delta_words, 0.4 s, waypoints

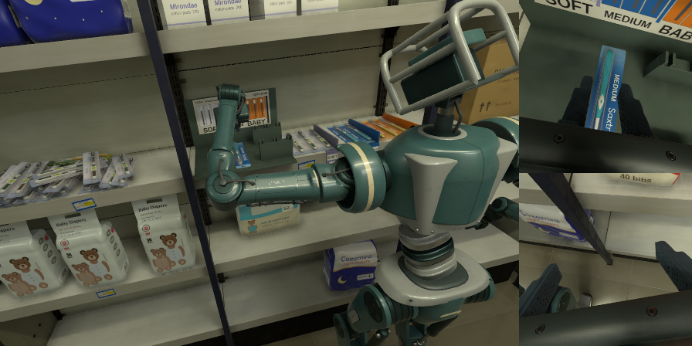R 729 803 889, -34 77 55, 85 0 53, 110. L -132 330 952, -14 73 67, 98 0 20, 31. Base. Camera 1595, -5 48 88, 100 9 0

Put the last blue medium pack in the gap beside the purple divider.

R right 0 L right 2 down 31 away 8 tipnear 18 tipright 4 open 1
